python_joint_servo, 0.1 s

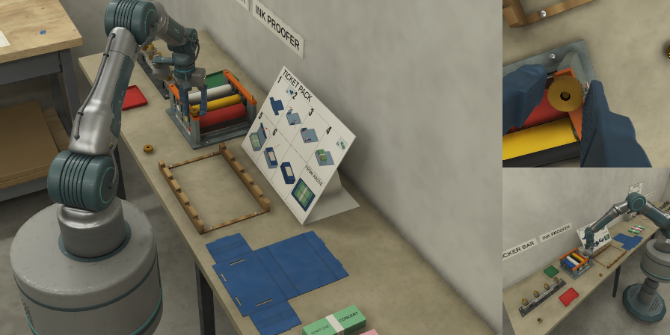R joints -48 49 80 -1 51 -6, 471 482 129, 1 -1 -100, -82 58 -1, 37. Torso joints 275. Base. Camera -159 -1248 1324, 35 71 -61, 90 -45 -1
arm.servo_j([-0.835, 0.861, 1.391, -0.015, 0.888, -0.110])
arm.gripper.move(0.037)
torso.move(0.275)
base.move(0.000, 0.000, 0.000)

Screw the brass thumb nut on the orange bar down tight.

arm.servo_j([-0.827, 0.848, 1.421, -0.007, 0.877, -0.611])
